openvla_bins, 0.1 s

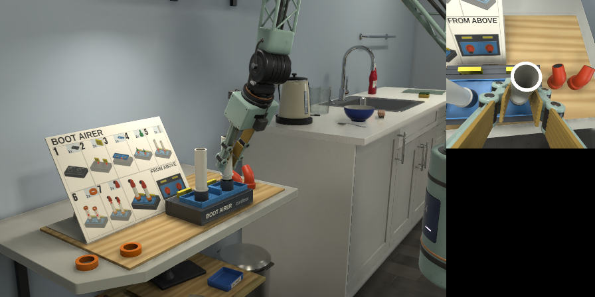R 14 41 1382, -32 75 57, 75 -16 64, 33. Base. Camera 518, 0 -97 -24

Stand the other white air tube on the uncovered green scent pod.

128 130 128 128 128 128 39 128 128 128
